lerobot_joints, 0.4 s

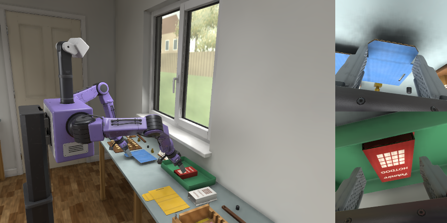R joints 96 26 48 79 -106 -42 94, 666 -174 836, 55 0 -83, 8 100 6, 83. L joints 118 18 4 110 1 26 -32, 517 280 795, 50 -2 -87, 3 100 0, 69. Torso joints 780. Base. Camera -163 -1161 1486, 57 79 -22, 82 -58 4
{"right_j1.pos": 96.2, "right_j2.pos": 25.6, "right_j3.pos": 48.0, "right_j4.pos": 79.2, "right_j5.pos": -106.3, "right_j6.pos": -42.0, "right_j7.pos": 94.2, "right_grip.pos": 88, "left_j1.pos": 117.6, "left_j2.pos": 17.6, "left_j3.pos": 4.2, "left_j4.pos": 110.0, "left_j5.pos": 0.6, "left_j6.pos": 25.8, "left_j7.pos": -32.3, "left_grip.pos": 74, "t1.pos": 780.1, "forward.pos": 0.0, "left.pos": 0.0, "turn_left.pos": 0.0}

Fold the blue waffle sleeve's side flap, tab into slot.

{"right_j1.pos": 103.7, "right_j2.pos": 47.1, "right_j3.pos": 51.5, "right_j4.pos": 97.2, "right_j5.pos": -80.6, "right_j6.pos": -38.0, "right_j7.pos": 63.9, "right_grip.pos": 46, "left_j1.pos": 121.9, "left_j2.pos": 4.5, "left_j3.pos": 10.1, "left_j4.pos": 121.8, "left_j5.pos": 9.4, "left_j6.pos": 36.3, "left_j7.pos": -30.6, "left_grip.pos": 70, "t1.pos": 778.9, "forward.pos": -0.1, "left.pos": 0.0, "turn_left.pos": 0.0}
